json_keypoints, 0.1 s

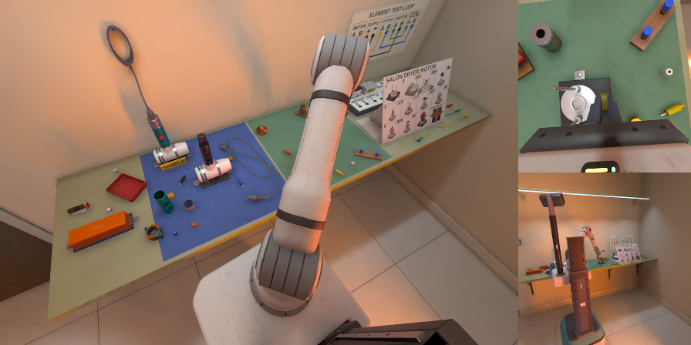R 427 -507 39, -3 -38 -93, -100 8 0, 10. Base. Head -31 53. Camera -13 112 751, 51 -31 -80, -51 -86 0
{"arm": {"points": [430.6, -462.1, 149.7, 442.2, -508.7, 38.7, 412.0, -506.2, 38.6]}, "base": [0.0, 0.0, 0.000], "head": [-0.541, 0.926]}

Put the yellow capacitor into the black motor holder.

{"arm": {"points": [430.3, -462.3, 148.5, 436.6, -508.5, 37.5, 416.7, -506.8, 37.4]}}
